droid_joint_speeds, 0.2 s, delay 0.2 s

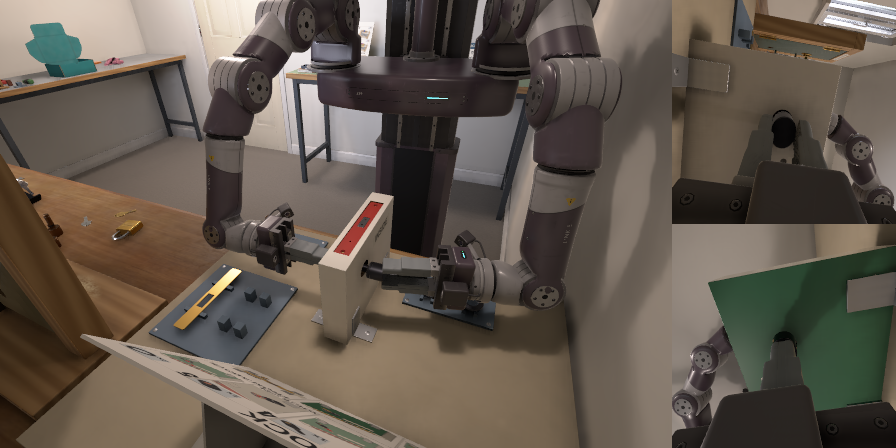R joints 12 93 16 55 -98 -92 106, 477 -54 111, 7 100 0, 1 0 -100, 0. L joints 14 86 28 55 -90 -90 100, 482 61 110, 23 -97 1, -2 0 100, 23. Torso joints 828. Base. Camera 892 138 491, -77 -31 -56, -36 93 -3

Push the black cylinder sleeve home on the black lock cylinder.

[-0.01, 0.01, -0.01, -0.01, 0.01, 0.00, 0.01, 1.00, -0.05, 0.01, 0.01, 0.00, 0.05, 0.01, -0.01, 1.00, 0.000, 0.000, 0.000, 0.00]
